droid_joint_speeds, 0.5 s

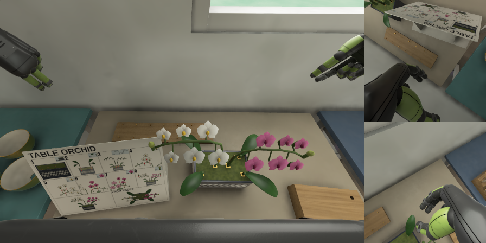R joints 120 75 -94 103 -84 99 -84, 431 -365 435, -2 55 -83, 44 -74 -50, 25, tips 15 27 124, 23 67 125, 6 67 125, -10 40 66, -21 39 60. L joints 111 74 -85 101 -85 101 95, 434 437 430, 42 55 -72, 16 74 65, 80, tips 15 1 124, 24 -94 125, 6 -94 125, -10 -40 66, -21 -39 60. Torso joints 445. Base. Head 0 54. Camera 95 1 684, 58 0 -81, 0 -100 0

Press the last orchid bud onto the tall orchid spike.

[0.00, 0.00, 0.00, 0.00, 0.00, 0.00, 0.00, 0.74, 0.000, 0.000, 0.000, 0.000, 0.000, 0.000, 0.000, 0.000, 0.000, 0.000, 0.000, 0.000, 0.000, 0.000, 0.000, 0.00, 0.00, 0.00, -0.01, 0.00, 0.00, -0.01, 0.17, 0.000, 0.000, 0.000, 0.000, 0.000, 0.000, 0.000, 0.000, 0.000, 0.000, 0.000, 0.000, 0.000, 0.000, 0.000, 0.000, 0.000, 0.000, 0.000, 0.00, 0.00]
